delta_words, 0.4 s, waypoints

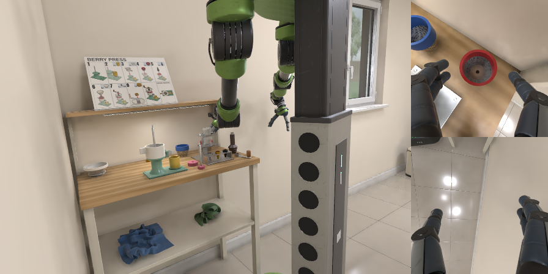R 522 280 1717, -21 98 1, -67 -15 73, 126, tips 0 -75 146, 12 74 147, -12 74 147. L 6 269 1514, -55 77 33, 51 0 86, 102, tips 0 60 145, 12 -59 146, -12 -59 147. Base. Camera 1255, -1 18 98, 100 7 0

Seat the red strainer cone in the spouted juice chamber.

R right 0 L left 19 down 40 away 8 tipaway 0 close 8t500494500i500505500m500504500 B500500500
